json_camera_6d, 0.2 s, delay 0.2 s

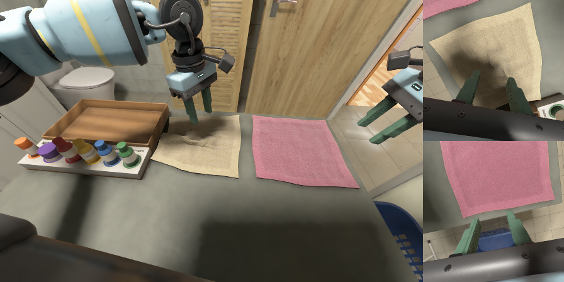R 371 -26 370, -21 62 76, 11 -75 65, 46. L -28 -74 425, 13 70 70, -63 60 -48, 46. Base. Head 11 49. Camera 377, 0 -66 -75
{"right": {"position": [0.371, -0.026, 0.370], "rotation": [-0.972, -0.220, -0.085, 0.113, -0.752, 0.650], "gripper": 0.046}, "left": {"position": [-0.028, -0.074, 0.425], "rotation": [0.763, 0.380, -0.522, -0.632, 0.604, -0.485], "gripper": 0.046}, "base": [0.000, 0.000, 0.000], "head": [0.199, 0.852]}

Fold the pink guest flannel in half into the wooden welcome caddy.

{"right": {"position": [0.367, -0.034, 0.392], "rotation": [-0.972, -0.220, -0.085, 0.113, -0.753, 0.648], "gripper": 0.046}, "left": {"position": [0.063, -0.066, 0.429], "rotation": [0.908, 0.170, -0.383, -0.382, 0.709, -0.593], "gripper": 0.046}, "base": [0.000, 0.000, 0.000], "head": [0.197, 0.852]}
